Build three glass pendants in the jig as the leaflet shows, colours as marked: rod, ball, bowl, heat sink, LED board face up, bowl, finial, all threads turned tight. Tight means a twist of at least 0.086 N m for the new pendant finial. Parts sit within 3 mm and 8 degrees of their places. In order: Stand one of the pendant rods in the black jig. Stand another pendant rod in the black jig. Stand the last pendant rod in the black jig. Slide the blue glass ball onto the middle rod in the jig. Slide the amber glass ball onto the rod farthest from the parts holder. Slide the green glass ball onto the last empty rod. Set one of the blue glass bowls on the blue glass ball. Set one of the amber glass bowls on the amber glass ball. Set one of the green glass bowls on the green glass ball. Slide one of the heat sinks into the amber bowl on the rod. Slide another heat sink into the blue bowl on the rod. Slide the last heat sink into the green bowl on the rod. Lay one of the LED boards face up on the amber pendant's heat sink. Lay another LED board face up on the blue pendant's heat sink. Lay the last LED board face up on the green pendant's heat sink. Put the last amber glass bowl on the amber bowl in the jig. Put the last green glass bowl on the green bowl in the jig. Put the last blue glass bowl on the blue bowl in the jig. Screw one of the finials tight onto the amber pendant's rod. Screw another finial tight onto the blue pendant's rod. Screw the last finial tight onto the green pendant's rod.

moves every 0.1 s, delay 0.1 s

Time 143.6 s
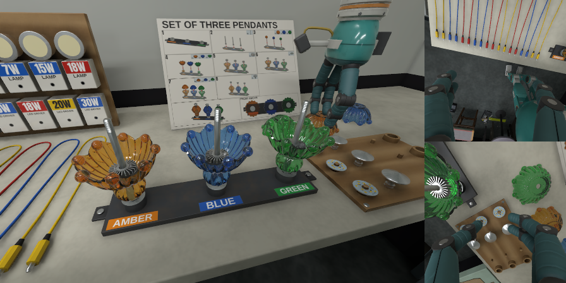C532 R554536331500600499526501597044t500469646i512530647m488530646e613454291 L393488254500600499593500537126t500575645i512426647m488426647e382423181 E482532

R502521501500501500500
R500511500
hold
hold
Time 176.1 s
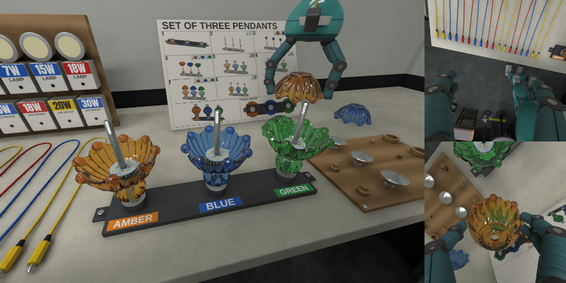C532 R541525343501600500409500541091t500442646i512550647m488550647e601456299 L393488254500600499593500537126t500575645i512426647m488426647e382423181 E482532

R452489469500494501500e477497511
R452487470500495501500e474496511
R453487470500495500500e469495512
R452490469499494500500e465497512
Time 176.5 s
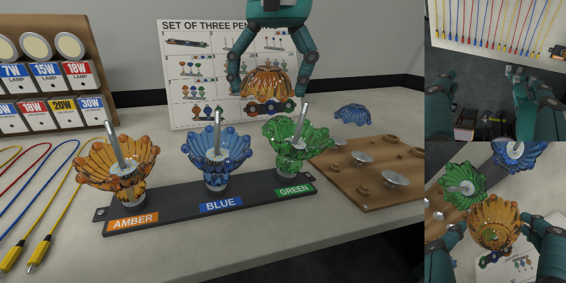C532 R520520330500600501406500533091t500442646i512550647m488550647e592453304 L393488254500600499593500537126t500575645i512426647m488426647e382423181 E482532

R451488470499494500500e463495510
R452487470500495501500
R453489469500495500500
R453488470500494500500
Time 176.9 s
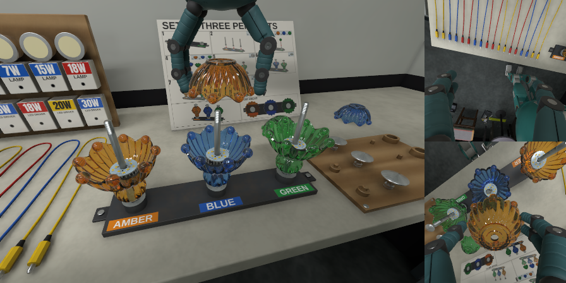C532 R499516316500600500403500525091t500442646i512550647m488550647e576452308 L393488254500600499593500537126t500575645i512426647m488426647e382423181 E482532

R452488470499494501500
R452489470499494501500e453493499
R454493471500494500500e452493496
R459500473500495500500
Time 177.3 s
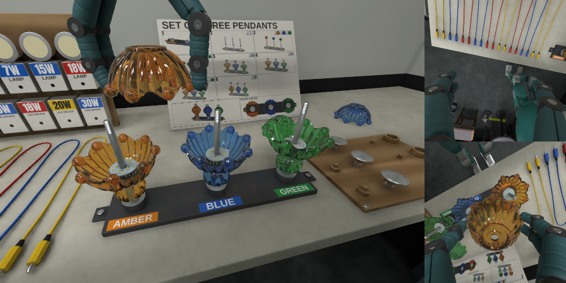C532 R479511303500600500401500516091t500442646i512550647m488550647e556449309 L393488254500600499593500537126t500575645i512426647m488426647e382423181 E482532

R473510482500497501500
R488518493
R498514499
hold
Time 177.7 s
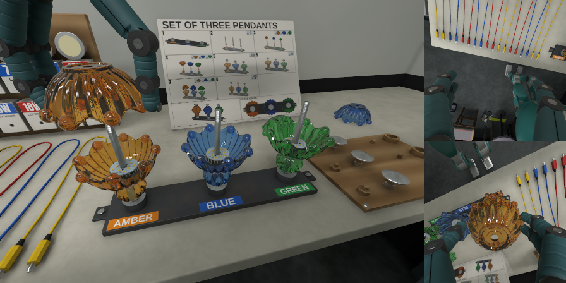C532 R469515297500600500401500512091t500442646i512550647m488550647e543451308 L393488254500600499593500537126t500575645i512426647m488426647e382423181 E482532

hold
hold
R500508500
R501516500
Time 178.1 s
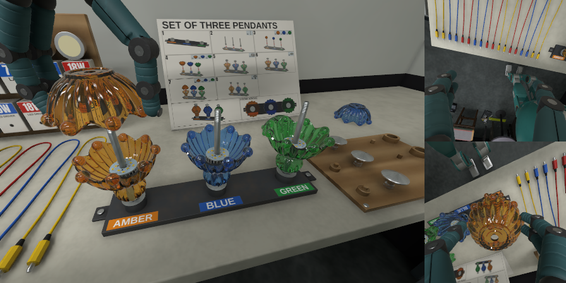C532 R469516297500600500401500512091t500442646i512550647m488550647e543452308 L393488254500600499593500537126t500575645i512426647m488426647e382423181 E482532

R501520500
R500520501
R500517500
R500513500
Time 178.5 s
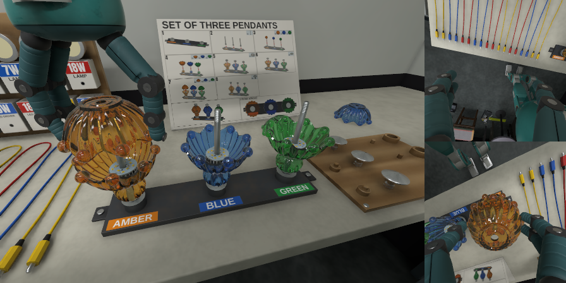C532 R469525297500600500401500513091t500442646i512550647m488550647e542457309 L393488254500600499593500537126t500575645i512426647m488426647e382423181 E482532

R500510500
R500508500
R500506500
R500505500
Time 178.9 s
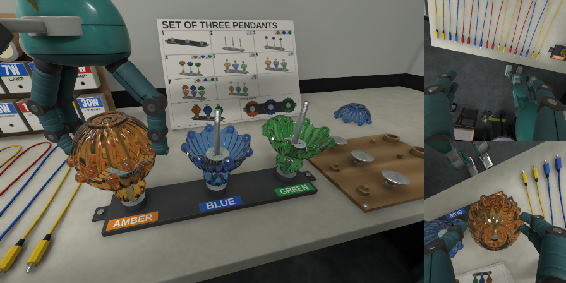C532 R469529297500600500401500513091t500442646i512550647m488550647e542460309 L393488254500600499593500537126t500575645i512426647m488426647e382423181 E482532

hold
R500501500
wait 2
Rt500508501i500494500m500493500
Rt500499500i500500501m500499500
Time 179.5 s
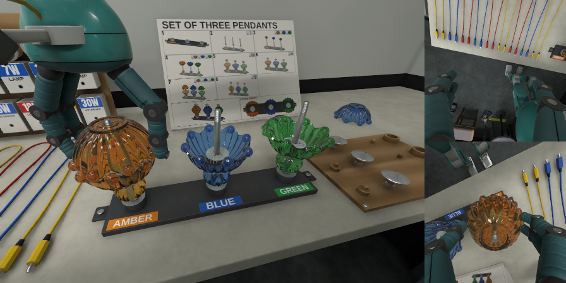C532 R469530297500600500401500513091t500442646i512550647m488550647e542460309 L393488254500600499593500537126t500575645i512426647m488426647e382423181 E482532

Rt500498500i500502500m500502500
Rt500498500i500503500m500503500
Rt500497500i500504500m500504500
Rt500496500i500507500m500507500
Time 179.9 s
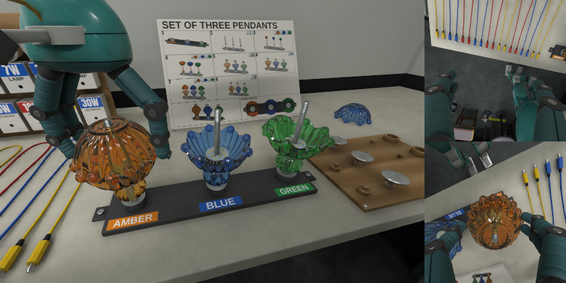C532 R469530297500600500401500512096t500439646i512553647m488553647e542460309 L393488254500600499593500537126t500575645i512426647m488426647e382423181 E482532

Rt500499500m500507500
Ri500504499
Rt500502500i500502499
hold
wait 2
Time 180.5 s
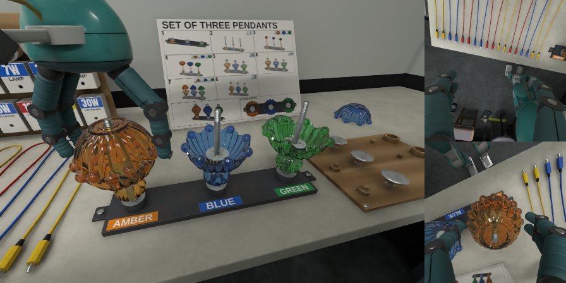C532 R469530297500600500401500513104t500439646i512559647m488560647e542460309 L393488254500600499593500537126t500575645i512426647m488426647e382423181 E482532

R500489500t500494500i500506500m500506500e500490499
R503477502500501500500
R512466510500502500500i500505500
R524464519500504499500
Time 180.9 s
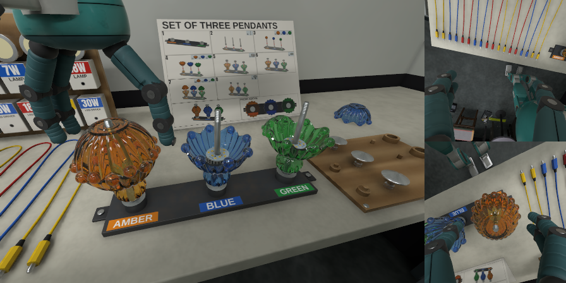C532 R470523298500600500401500513114t500433646i512565647m488565647e543457309 L393488254500600499593500537126t500575645i512426647m488426647e382423181 E482532

R536479530500506499500
R545497536500507500500
R550509539500508500500e549503502
R549512539500508500500e545503498
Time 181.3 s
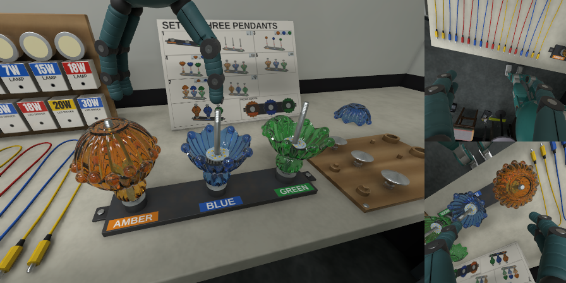C532 R487517311500600500403500522116t500433646i512566647m488566647e558453310 L393488254500600499593500537126t500575645i512426647m488426647e382423181 E482532

R548513539500508500500e542505496
R548513539500508500500e539505494
R549515539500508499500
R548513538501508499500
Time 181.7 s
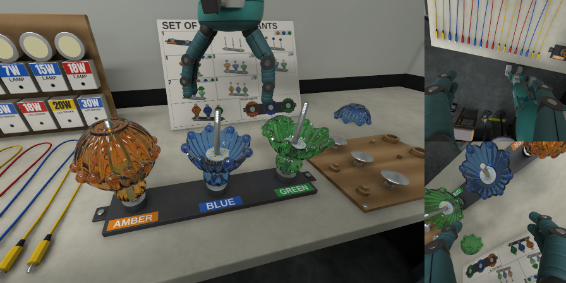C532 R508523328500600499406500534116t500433646i512566647m488566647e577455308 L393488254500600499593500537126t500575645i512426647m488426647e382423181 E482532

R548513538501508500500
R549513539500508500500
R549513539500508500500e519505493
R547515538500507499500e514505495
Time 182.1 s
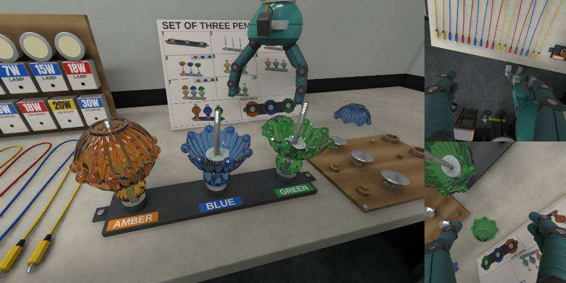C532 R529528345500600499411500545116t500433646i512566647m488566647e590458305 L393488254500600499593500537126t500575645i512426647m488426647e382423181 E482532

R539522531501506499500e508510498
R529531523501505500500e504515500
R517528514501503500500
R507524505
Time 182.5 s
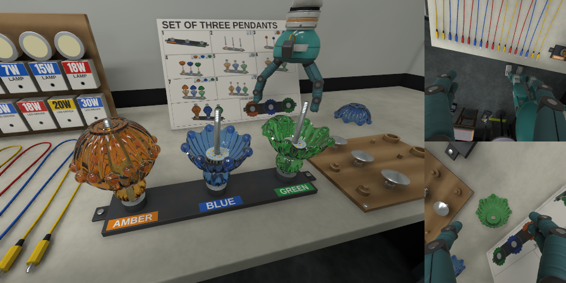C532 R545538357500600500415500553116t500433646i512566647m488566647e594462304 L393488254500600499593500537126t500575645i512426647m488426647e382423181 E482532

R500514500
hold
R500500500
hold
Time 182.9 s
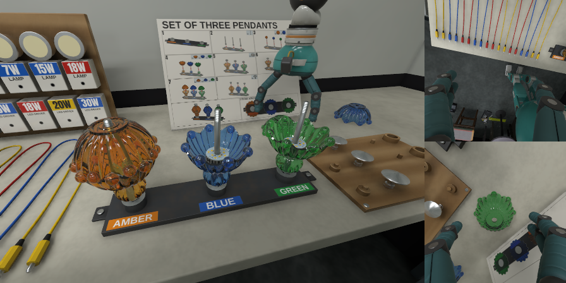C532 R545543357500600500415500553116t500433646i512566647m488566647e593465304 L393488254500600499593500537126t500575645i512426647m488426647e382423181 E482532

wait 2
R500508500
R500517499
R500522499
R499522499
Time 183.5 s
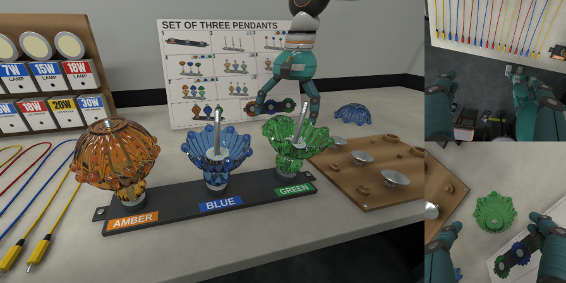C532 R545547357501600500415500553116t500433646i512566647m488566647e593467304 L393488254500600499593500537126t500575645i512426647m488426647e382423181 E482532

R499520499
R500517500
R500510500
hold
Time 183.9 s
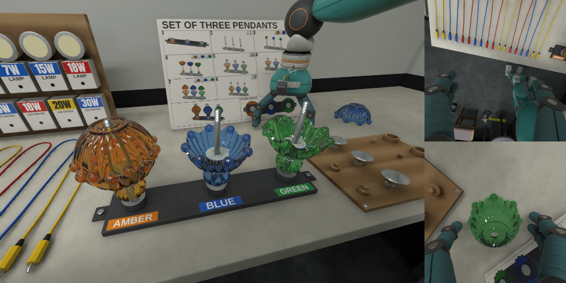C532 R545555357501600500415500553116t500433646i512566647m488566647e592472305 L393488254500600499593500537126t500575645i512426647m488426647e382423181 E482532

hold
Rt500504500i500496500m500497500
Rt500512500i500488500m500489500
Ri500488500m500489500
Rt500509500i500488500m500489500
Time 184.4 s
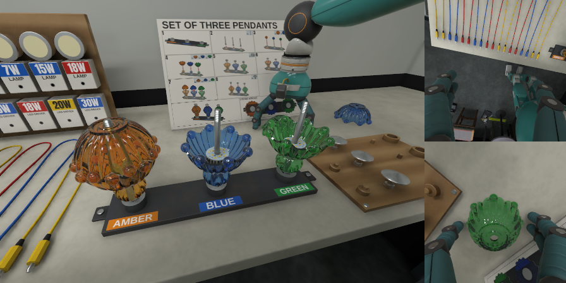C532 R545556357500600500415500553107t500437646i512561647m488562647e592472305 L393488254500600499593500537126t500575645i512426647m488426647e382423181 E482532

Rt500493500i500488500m500489500
Rt500496500i500499500m500499500
Rt500505501i500498500m500499500
Rt500513502i500495501m500495501
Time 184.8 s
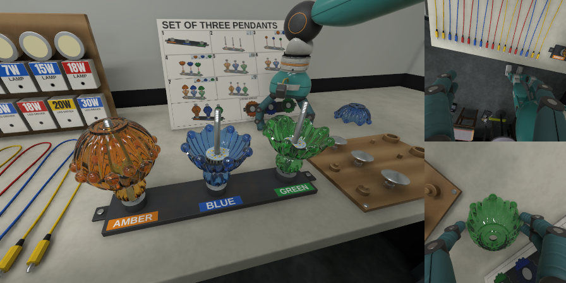C532 R545556357501600500415500553096t500437646i512550647m488551647e592472305 L393488254500600499593500537126t500575645i512426647m488426647e382423181 E482532

Rt500512502i500492501m500492501
Rt500514500i500485500m500485500
Rt500514500
hold
R501500499t500515500m500489499
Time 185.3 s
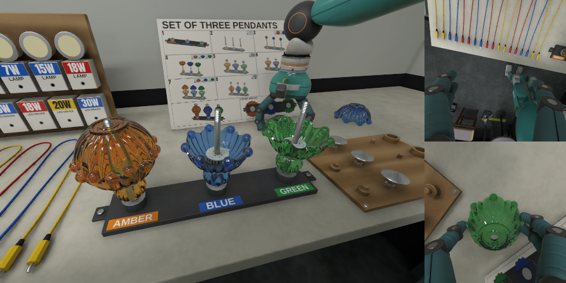C532 R545556357501600500415500553091t500441646i512549647m488550647e592472305 L393488254500600499593500537126t500575645i512426647m488426647e382423181 E482532

Rm500489500
hold
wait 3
R500498501
R500488501
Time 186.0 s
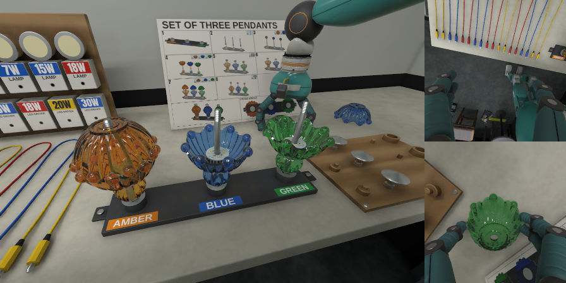C532 R545556357500600500415500553091t500441645i512549647m488550647e592472304 L393488254500600499593500537126t500575645i512426647m488426647e382423181 E482532

R499475500
R499459500e506477498
R500447500e506472497
R500441501e506471496
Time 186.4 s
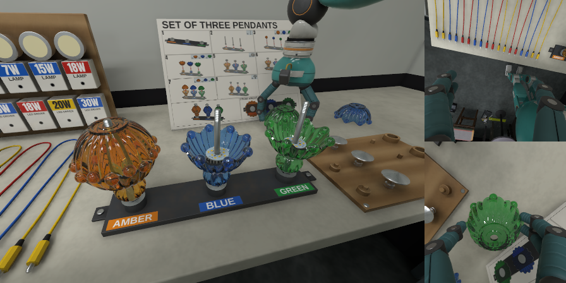C532 R545546357500600500415500553091t500441645i512549647m488550647e594467304 L393488254500600499593500537126t500575645i512426647m488426647e382423181 E482532

R500441501e504473496
R500443500e502476496
R499442501e500477496
R500455500e498483498
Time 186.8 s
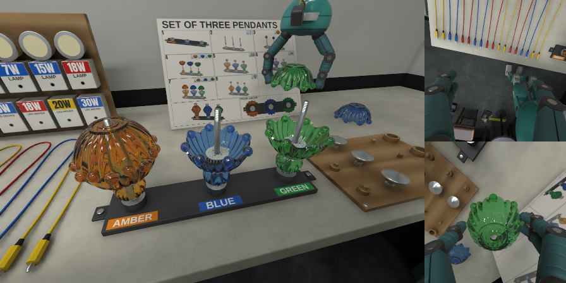C532 R545521357500600500415500553091t500441645i512549647m488550647e596455302 L393488254500600499593500537126t500575645i512426647m488426647e382423181 E482532

R500471500e498489499
R500485501e499494499
hold
hold
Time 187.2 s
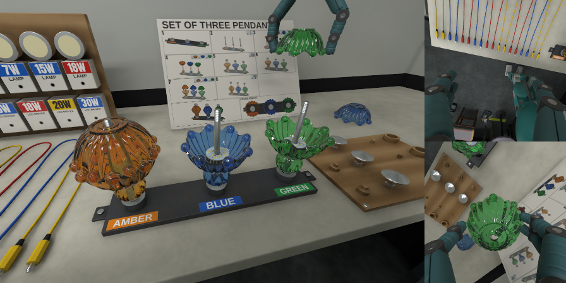C532 R545507357500600500415500553091t500441645i512549647m488550647e595449301 L393488254500600499593500537126t500575645i512426647m488426647e382423181 E482532

hold
hold
hold
B501498500
B504491501
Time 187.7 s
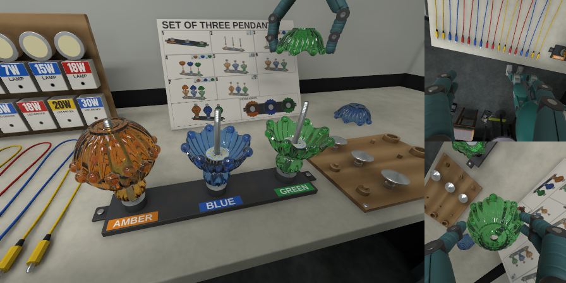C532 R545507357500600500415500553091t500441645i512549647m488550647e595449301 L393488254500600499593500537126t500575645i512426647m488426647e382423181 E482532

B509483501
B513476502
B514473502
B513474502
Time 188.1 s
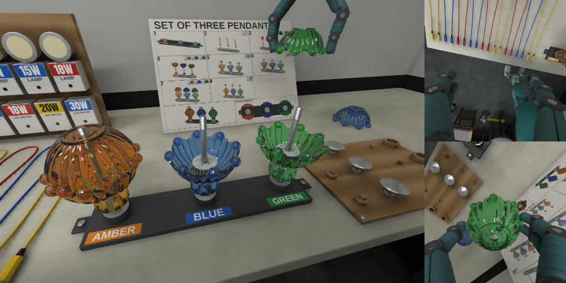C532 R545507357500600500415500553091t500441645i512549647m488550647e594449300 L393488254500600499593500537126t500575645i512426647m488426647e381423179 E482532

B510479502
B506488501
R498498498
hold
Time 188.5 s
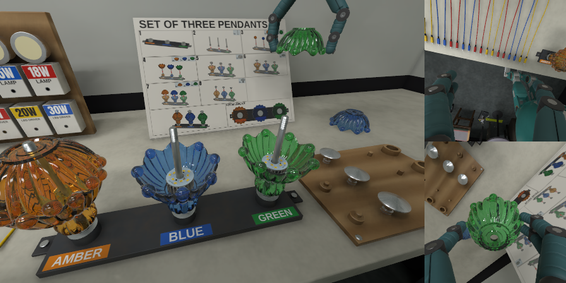C532 R545507357500600500415500553091t500441645i512549647m488550647e594449301 L393488254500600499593501537126t500575645i512426647m488426647e381423180 E482532

hold
hold
hold
hold
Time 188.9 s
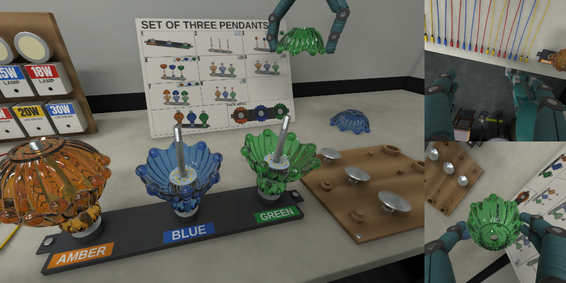C532 R545506357500600500415500553091t500441645i512549647m488550647e595449301 L393488254500600499593500537126t500575645i512426647m488426647e382423181 E482532

hold
hold
R497501492500495500500
R493502482500490500500
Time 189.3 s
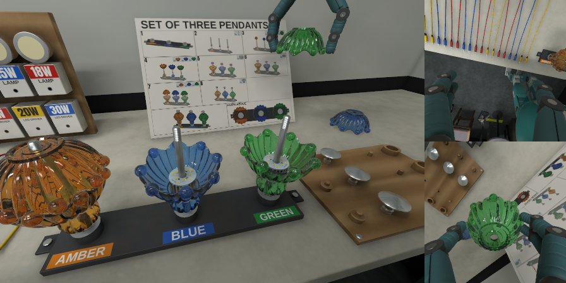C532 R545507357500600500415500552091t500441645i512549647m488550647e595449301 L393488254500600499593500537126t500575645i512426647m488426647e382423181 E482532

R488503470500483500500
R483504460500476500500
R481505454499472500500
R480505452499471501500
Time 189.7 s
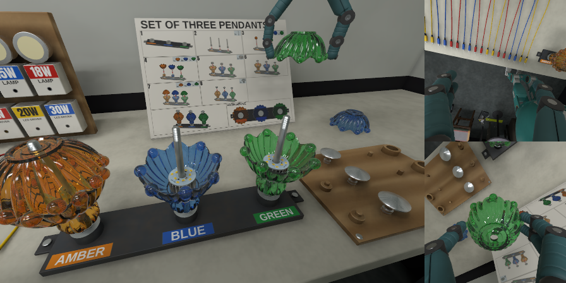C532 R539508342501600501403500525091t500441645i512549647m488550647e599449299 L393488254500600499593500537126t500575645i512426647m488426647e382423181 E482532

R480506451499471501500
R479506450499470500500e501497499
R479505450499470500500e495497502
R479505451499471500500e493499504
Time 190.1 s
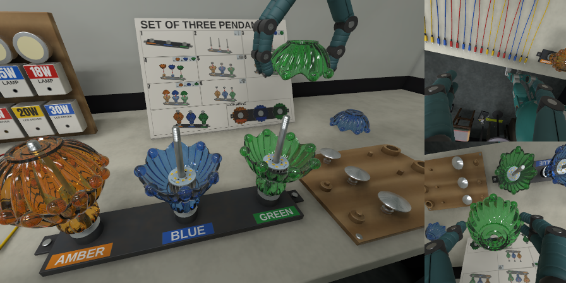C532 R530511321500600501402500481091t500441645i512549647m488550647e601449298 L393488254500600499593500537126t500575645i512426647m488426647e382423181 E482532

R481506453499472500500e490501506
R483505458500475501500
R487507470500482501500
R492508483499490500500
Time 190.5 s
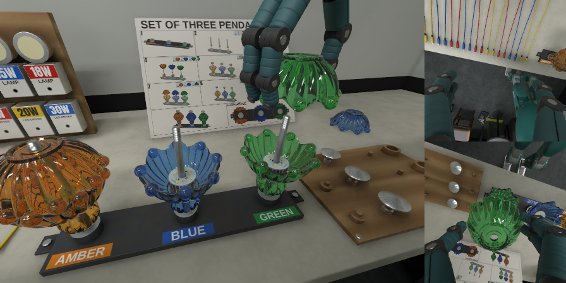C532 R522514302500600501417501445091t500441645i512549647m488550647e597449300 L393488254500600499593500537126t500575645i512426647m488426647e382423181 E482532

R497506492499495500500
hold
hold
hold
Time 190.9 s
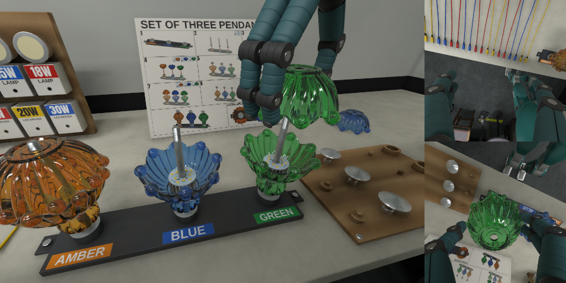C532 R521516299500600501421500439091t500441645i512549647m488550647e595450301 L393488254500600499593500537126t500575645i512426647m488426647e382423181 E482532

R500508500499505500500
R500516500500510500500
R500520500500513500500
R500520500500513500500
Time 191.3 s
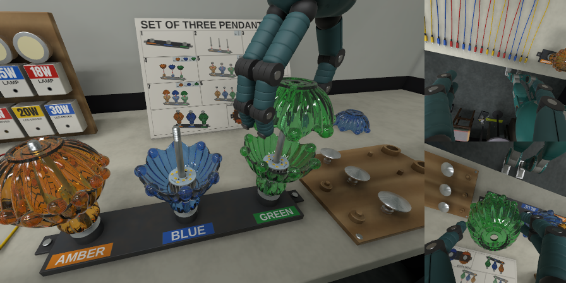C532 R521520299500600500415500447091t500441645i512549647m488550647e595452302 L393488254500600499593500537126t500575645i512426647m488426647e382423181 E482532

R501519500500509500500
R500514500
R500510500
R500508500
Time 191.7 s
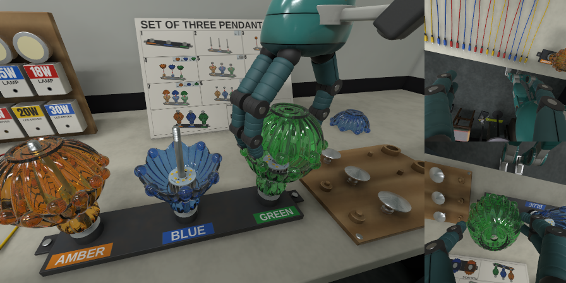C532 R521527299500600500410500456091t500441645i512549647m488550647e595456303 L393488254500600499593500537126t500575645i512426647m488426647e382423181 E482532

R500507500
R500505500
R500503500500496500500
R500501500500492500500
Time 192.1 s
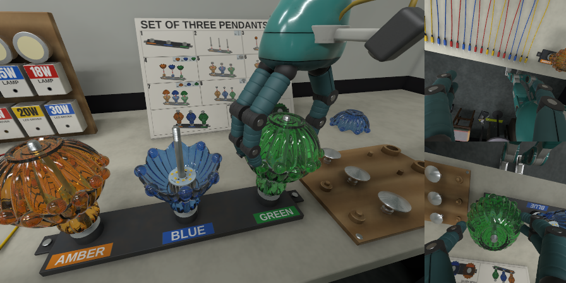C532 R521530299500600500411500455091t500441645i512549647m488550647e594458303 L393488254500600499593500537126t500575645i512426647m488426647e382423181 E482532

R500500500500490500500
R500500500500489500500t500516501i500488499
R501500500500490500500e499496500
R501500500500491500500
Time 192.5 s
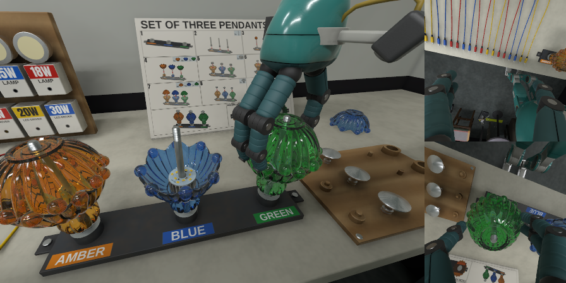C532 R521530299500600500418500442091t500441645i512549647m488550647e594458303 L393488254500600499593500537126t500575645i512426647m488426647e382423181 E482532

hold
R500499500500498500500
hold
hold
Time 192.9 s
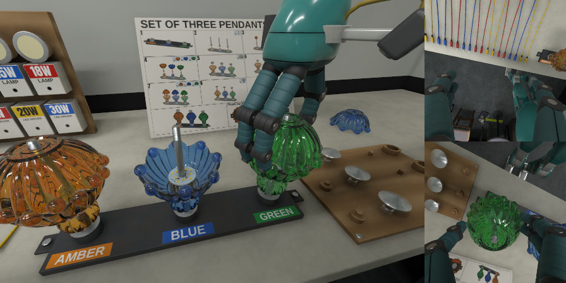C532 R521530299500600500422500437091t500441645i512549646m488550647e594457303 L393488254500600499593500537126t500575645i512426647m488426647e382423181 E482532

R500500500t500512501i500491500m500492500
Rt500504501i500497500m500497500
Rt500499500i500501500m500501500
Rt500498500i500502500m500502500
Rt500497500i500503500m500503500
Rt500496500i500504500m500504500
Ri500509500m500509500
